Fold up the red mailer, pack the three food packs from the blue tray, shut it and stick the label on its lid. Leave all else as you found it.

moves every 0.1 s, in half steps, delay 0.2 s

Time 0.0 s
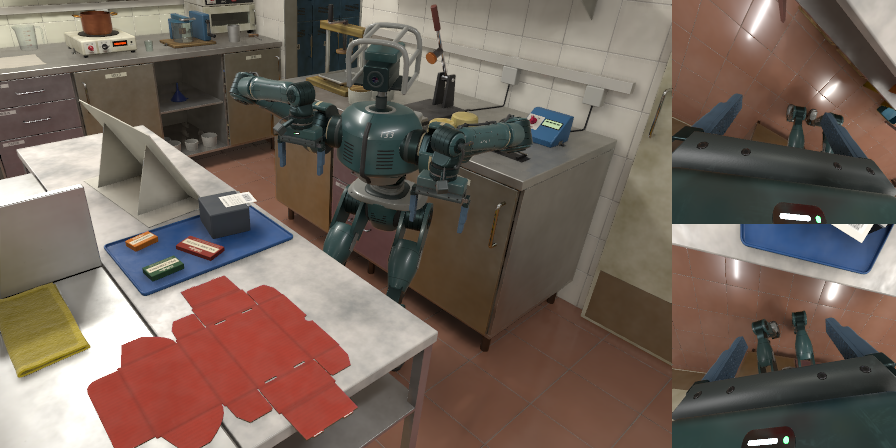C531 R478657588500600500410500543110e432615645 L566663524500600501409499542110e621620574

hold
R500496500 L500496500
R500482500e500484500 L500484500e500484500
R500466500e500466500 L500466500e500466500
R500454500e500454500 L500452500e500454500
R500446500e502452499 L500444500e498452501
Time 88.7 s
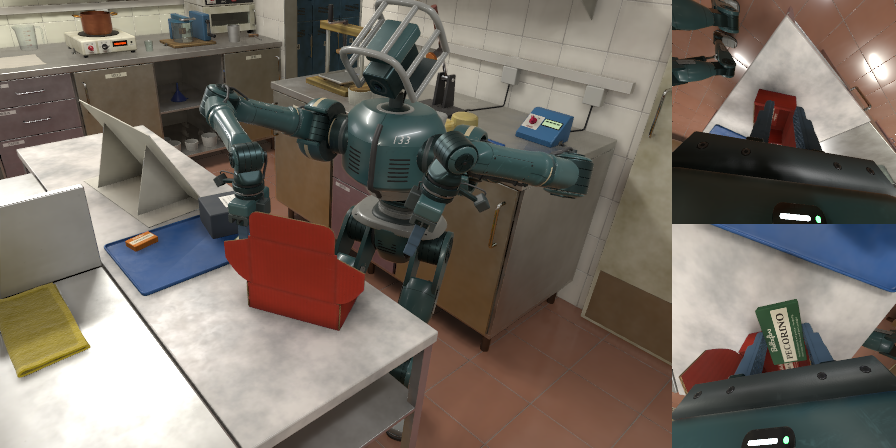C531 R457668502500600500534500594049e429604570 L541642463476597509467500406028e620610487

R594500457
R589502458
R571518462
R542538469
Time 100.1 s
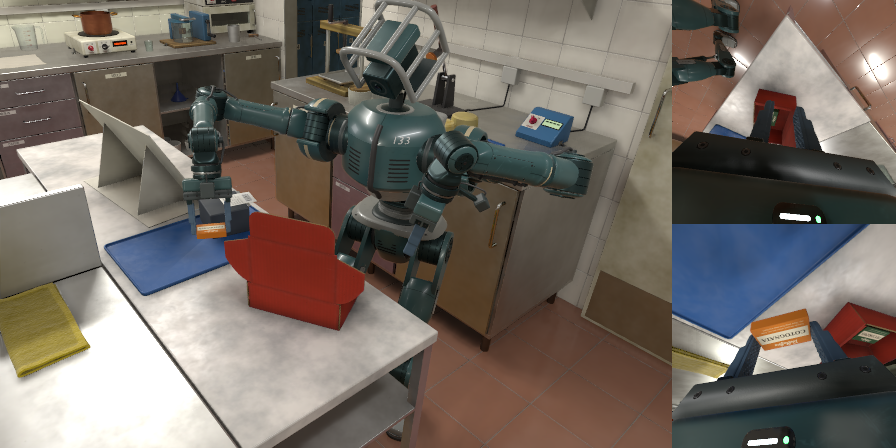C531 R431667513509594467596500528069e414616606 L541642463475597509467500406028e620610487

R597500457500436500500
R601502456500450500500
R602500457500460500500
R602500455499464499500e534490419
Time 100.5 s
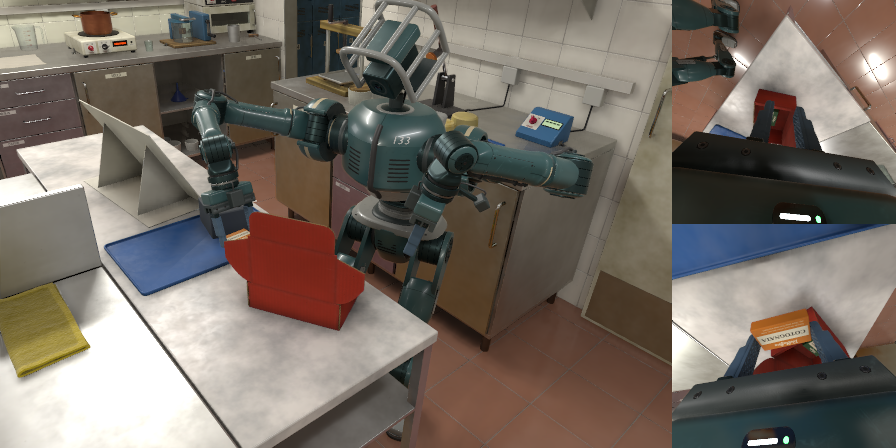C531 R448667506523594475575500567069e416614591 L541642463475597509467500406028e620610487

R601500456499468499500
R601500456500468500500
R597504457500470500500
R588510457499472499500
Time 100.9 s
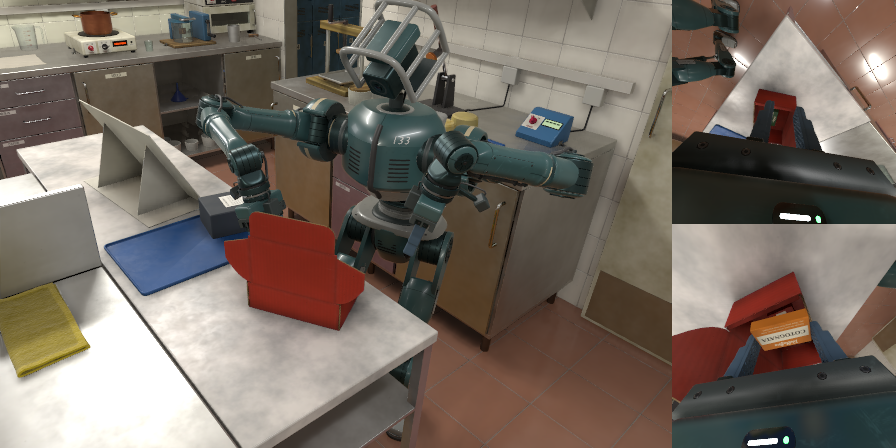C531 R469668496529594482553500585069e423613574 L541642463475597509467500406028e620610487

R565526462497478500500
R531546474499488501500
R503558486
R497560494
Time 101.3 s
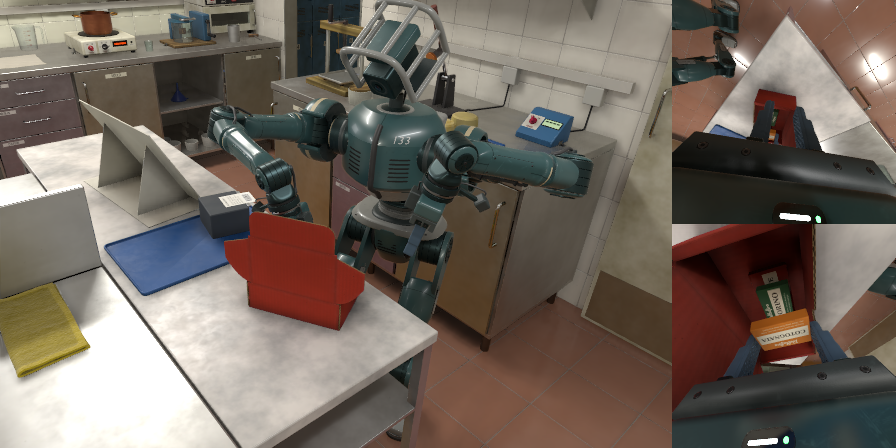C531 R488672486532594489534500594069e434615558 L542642463475597509467500406028e620610487

R499550499
R500532500e500510497
R499516501e499502501
R499506501e499500501
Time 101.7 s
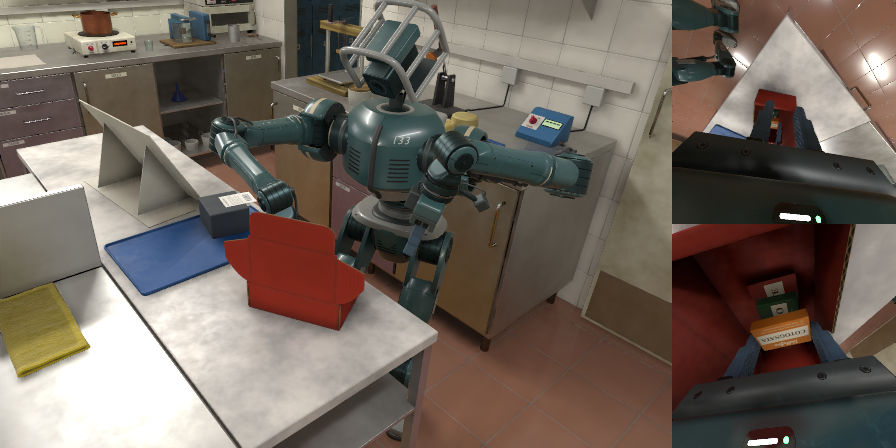C531 R488683485532594489533500594069e434621556 L541642463475597509467500406028e620610487

R499504501500500500497
hold
hold
hold
hold
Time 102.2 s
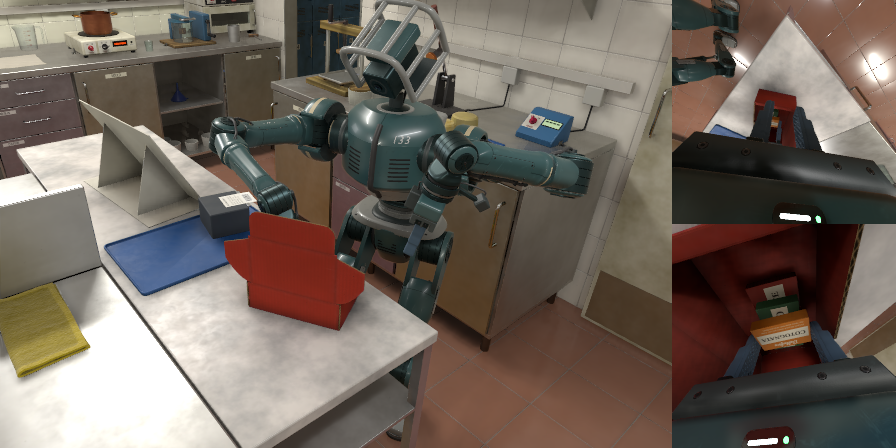C531 R488684485532594488533500594069e434621556 L542642463475597509467500406028e620610487

R500500500
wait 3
R500500500500500500508 L489508488502494511516
R500498500 L478518476506490527500
R500486500 L469526463507486540500
R500470500 L462530456509484549500
R499454501 L461530452509482551500
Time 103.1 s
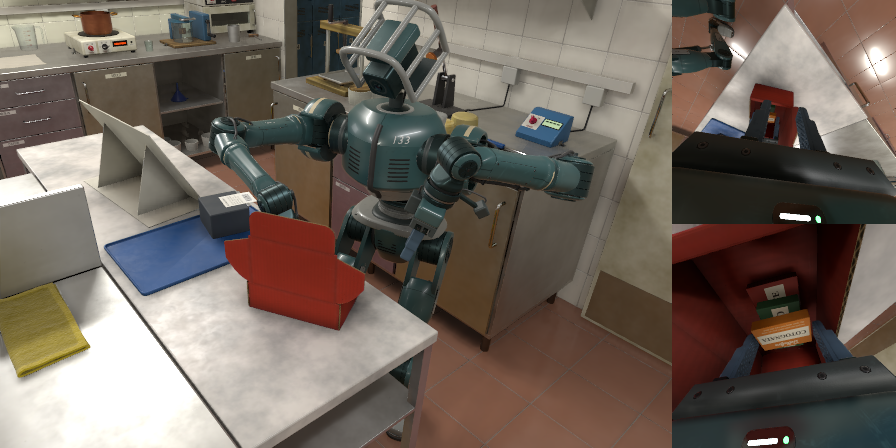C531 R488684485532594488533500594076e434621556 L540643461470595509469499405036e622613487

R497442503 L462530450509482554500
R491428517499500496500 L462530450509482554500
R477422532498500491500 L464528452509482551500
R455426536496500487500 L468522459508484544500
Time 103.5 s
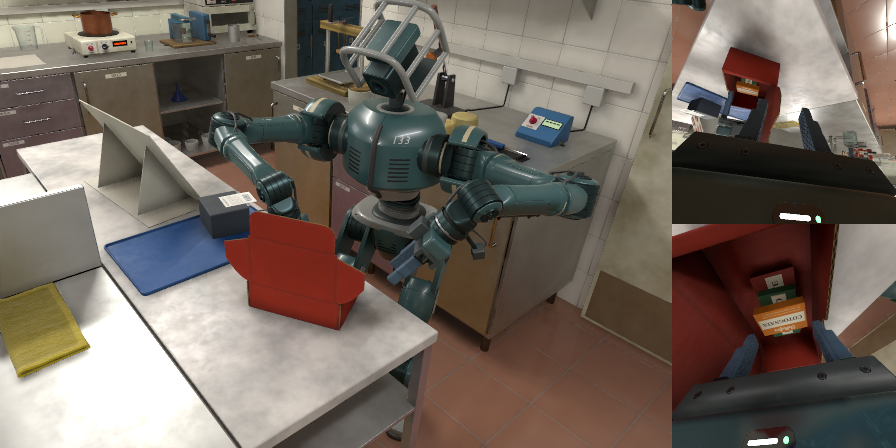C531 R488675486532594488533500594077e434617557 L531650451434575509483497401044e627623488

R436432534495500483500 L477518467507486534500
R429436530494500481500 L488510481503492519500
R427436530494500481500e465500559
R425436522494498481500e474502548
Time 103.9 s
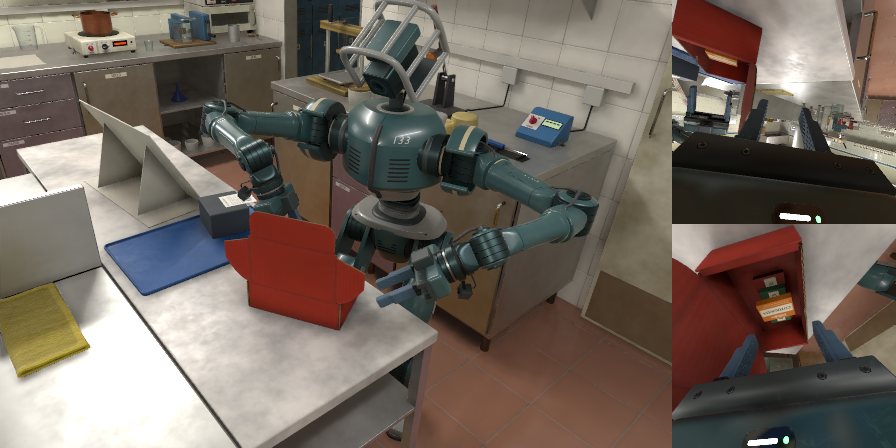C531 R479659492540590485534500594077e426614568 L525655442413550503496500400044e629633488

R426438508494498479500e483504532
R435452470492500477500 L500500500500500500500
R445466437491500476500
R468488418494500479500
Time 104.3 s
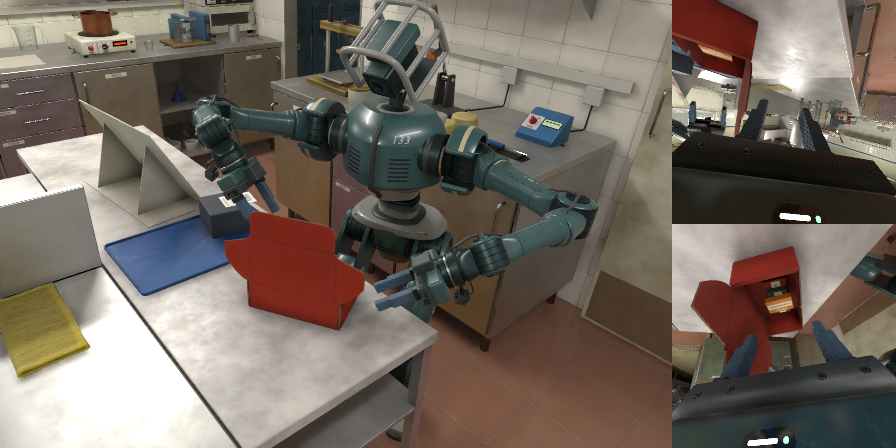C531 R463646497553583481533500594077e420615579 L524656441412547502497500400044e629634488

R488506419494500481500
R514524441
R530536467
R525526488500502500500
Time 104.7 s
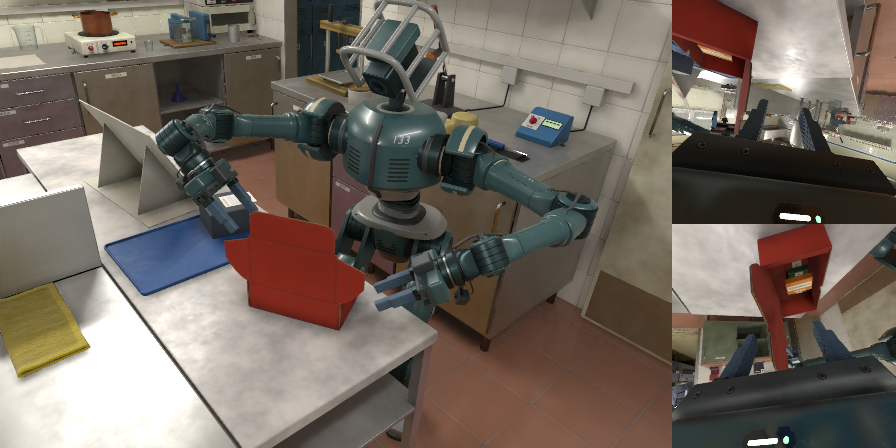C531 R455642482566572477533500594077e426619567 L524656441412547502497500400044e629634488

hold
hold
hold
R519520494500500500460 L494500503
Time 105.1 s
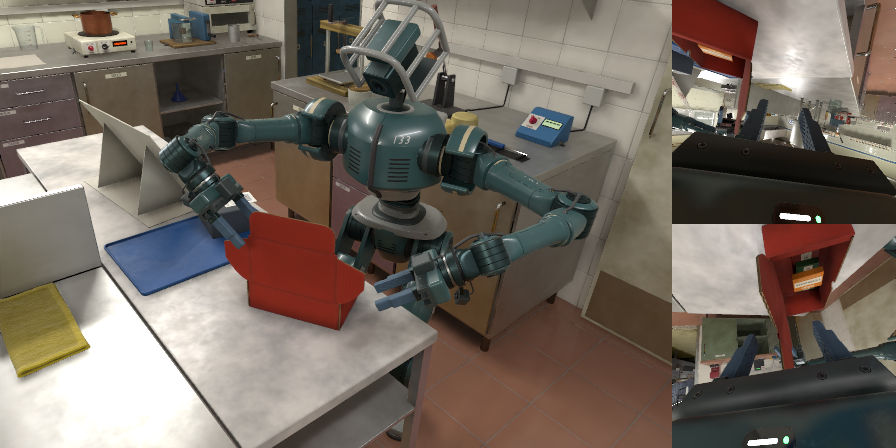C531 R459647478567571476534500594077e427621564 L524656441412547502497500400044e629634488

R534538487500500500460 L487500504
R536542486500500500460 L480500505
R527530488500500500460 L477500508
R514516495500500500460 L474500510e488492492
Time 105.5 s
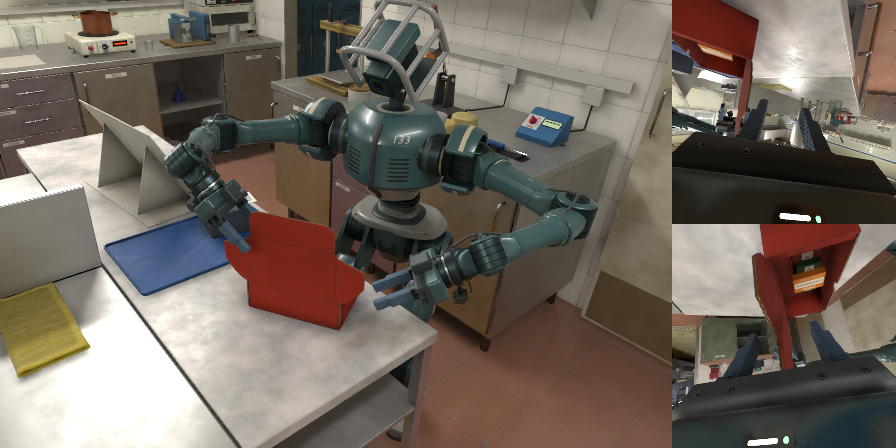C531 R463651477567571476534500594066e428623563 L523656441412547502497500400044e629634488

R504504499500500500460 L476500509e489494491
R500500500500502500461 L480500508e489498494
L484502509500502500500e493500495
L494498517500506500500e500500500
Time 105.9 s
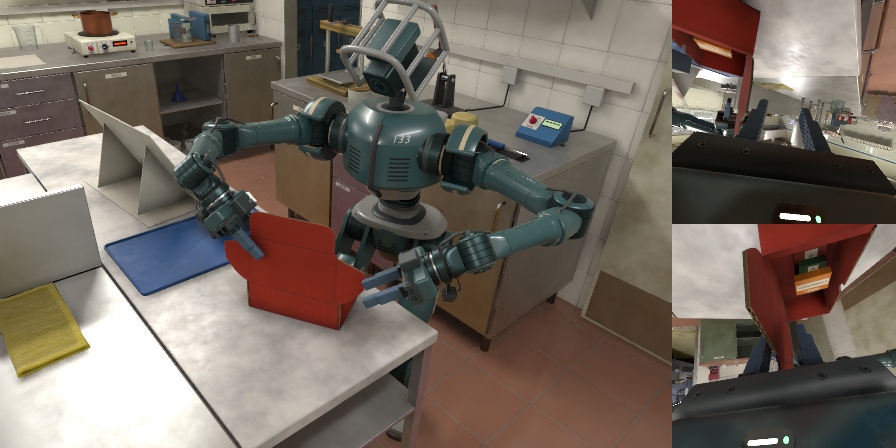C531 R467655475566571476534500594030e428625562 L518656443412547502497500400044e626633486

L503500527500510500500e508502503
L507500540500516500500e510502505
L499500550500520500500e504502502
Re500494503 L485500552500522500500e493502495
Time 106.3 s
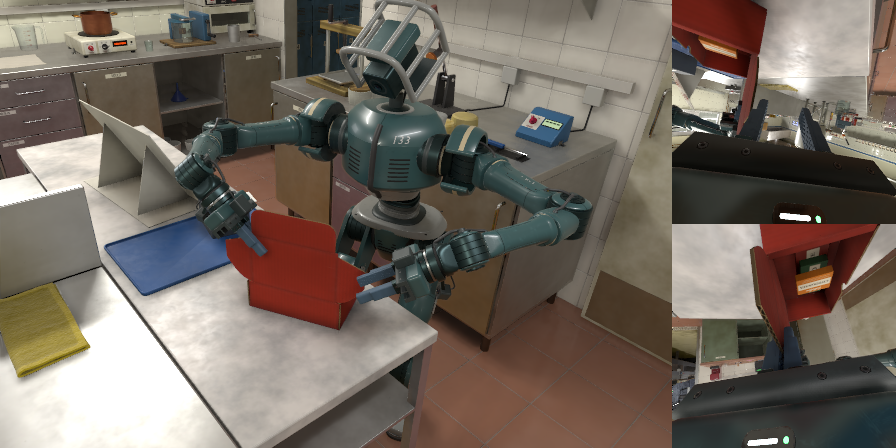C531 R467655475566571476535500594003e428625562 L516656447412547506493500400044e626633486

R500500500500500500500 L473500547500522500500
L460500542500522500500
L455502534500520500500
L449502525500516500500
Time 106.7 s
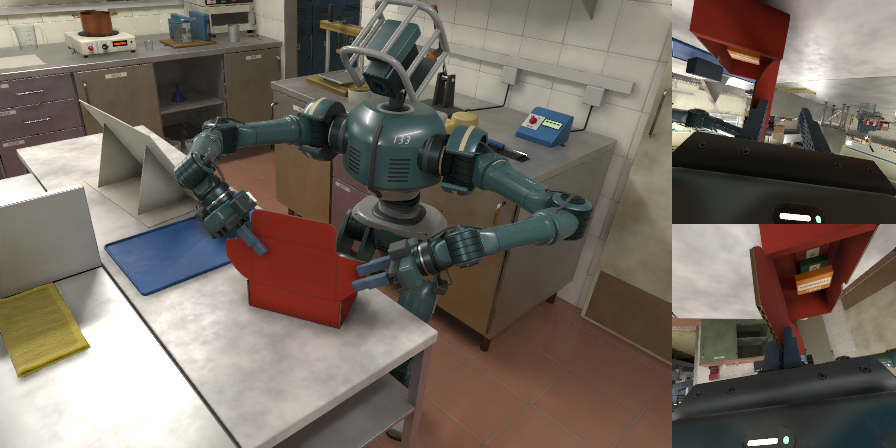C531 R466655475566571476534500594003e428624562 L515656455414547517481500402044e625633486

L448502518501512501500
L447504513
L450504511
L467504506
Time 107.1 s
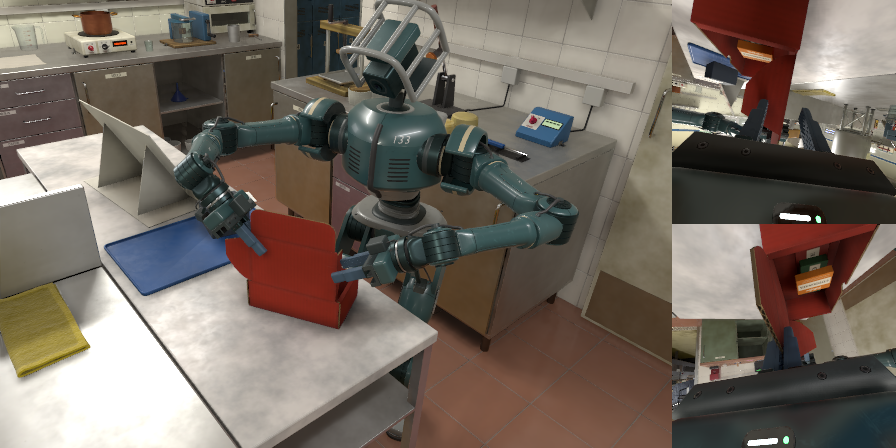C531 R466655475566571476534500594003e428624563 L506656462417547529467500406044e616634482

hold
hold
hold
L496502496500500500460
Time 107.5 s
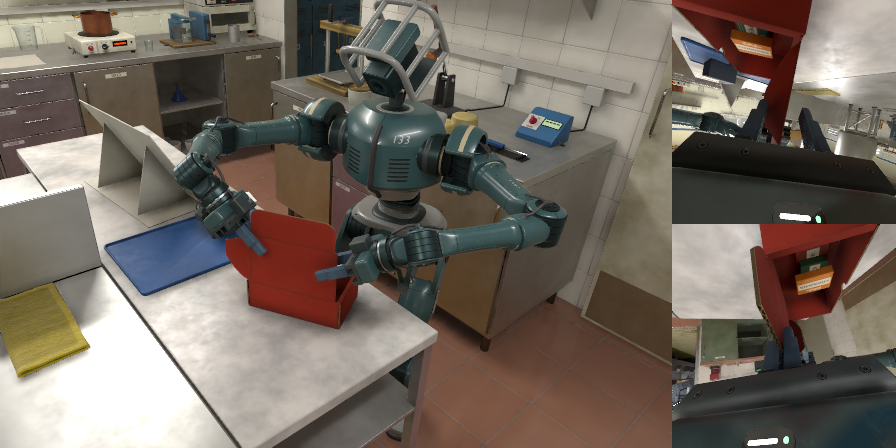C531 R466655475566571476534500594003e428624563 L498656464417547531466500406044e610635480

L493502493500500500460
L496502493500498500460
L500502497499498499465
hold
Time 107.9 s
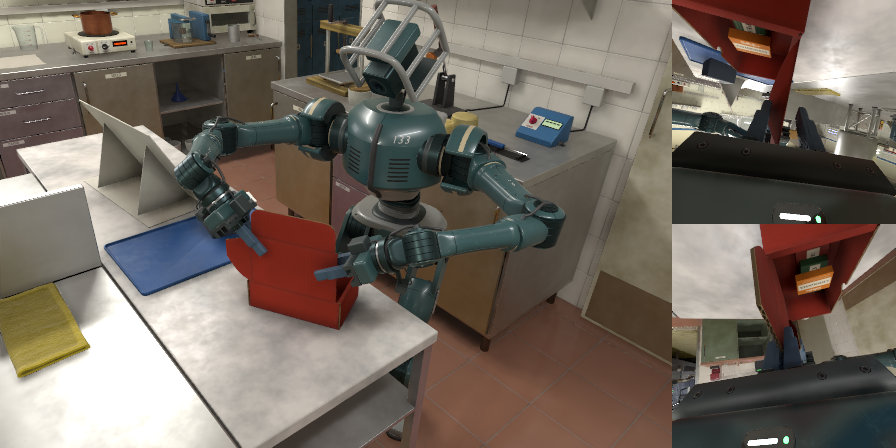C531 R466655475566571476535500594003e428624563 L497657463417547531466500406030e609635480

L500500497500500500500
hold
hold
R500500500500500500500
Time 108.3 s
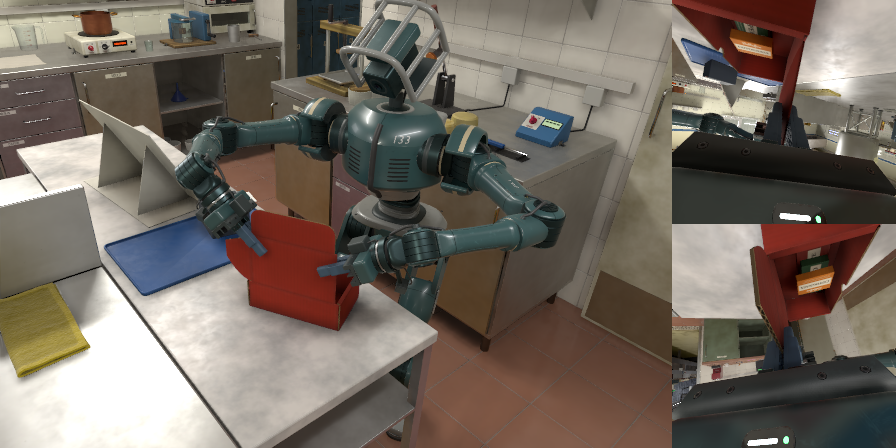C531 R466655475566571475535500594003e428624563 L497657463418547532464500407007e609635480

hold
hold
hold
R500500500
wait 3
R500500500500500500523
hold
